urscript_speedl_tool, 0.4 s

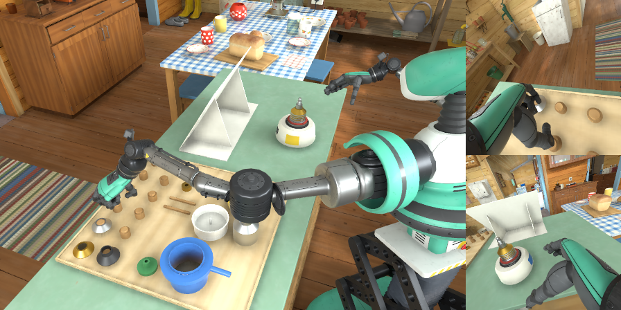R 412 719 1254, -57 65 -50, -68 -4 73, 96, tips 15 -12 123, 21 106 124, 4 106 125, -13 107 122, -28 104 102. L -340 785 756, 3 99 13, 94 -7 34, 28, tips 16 -17 107, 16 -76 108, 6 -44 75, -10 -40 66, -22 -39 59. Base. Camera 858, 0 63 78, 100 0 0

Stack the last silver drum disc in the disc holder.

speedl(in_tool([0.000, 0.000, 0.000, 0.00, 0.00, 0.00]), a=5) # right
rq_move(0) # right
set_thumb([0.000, 0.000, 0.000]) # right
set_index([0.000, 0.000, 0.000]) # right
set_middle([0.000, 0.000, 0.000]) # right
set_ring([0.000, 0.000, 0.000]) # right
set_little([0.000, 0.000, 0.000]) # right
speedl(in_tool([-0.008, -0.066, 0.036, 0.02, -0.01, -0.15]), a=5) # left
rq_move(180) # left
set_thumb([0.000, 0.000, 0.000]) # left
set_index([0.000, 0.000, 0.000]) # left
set_middle([0.000, 0.000, 0.000]) # left
set_ring([0.000, 0.000, 0.000]) # left
set_little([0.000, 0.000, 0.000]) # left
set_base([0.000, 0.000, 0.000])
